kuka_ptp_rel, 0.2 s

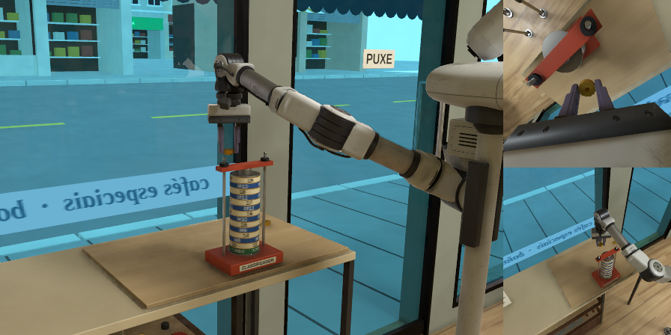R joints -64 113 82 55 75 110 31, 750 338 322, 0 0 -100, 45 89 0, 29. Torso joints 690. Base. Camera -448 1136 583, 79 -58 -21, -59 -81 1

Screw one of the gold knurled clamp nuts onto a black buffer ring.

PTP_REL {A1 -3.85, A2 1.25, A3 -0.92, A4 1.71, A5 -1.21, A6 0.62, A7 -5.89}
GRIP(0.0)
